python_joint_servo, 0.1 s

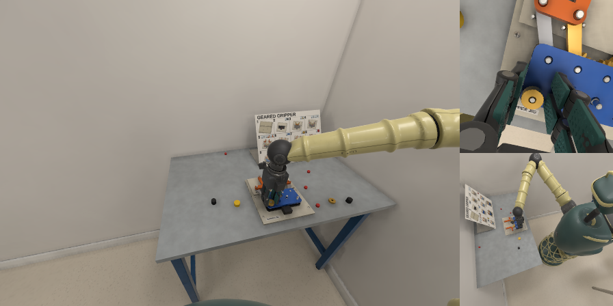R joints 127 44 52 129 104 66 57, 565 -148 60, 1 0 -100, 28 -96 0, 32. Torso joints 560. Base. Camera 139 3 576, 82 3 -57, 4 -100 0
arm.servo_j([2.212, 0.768, 0.906, 2.247, 1.818, 1.155, 0.992])
arm.gripper.move(0.032)
torso.move(0.560)
base.move(0.000, 0.000, 0.000)

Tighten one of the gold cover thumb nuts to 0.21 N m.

arm.servo_j([2.203, 0.770, 0.920, 2.249, 1.817, 1.163, 0.838])
arm.gripper.move(0.041)
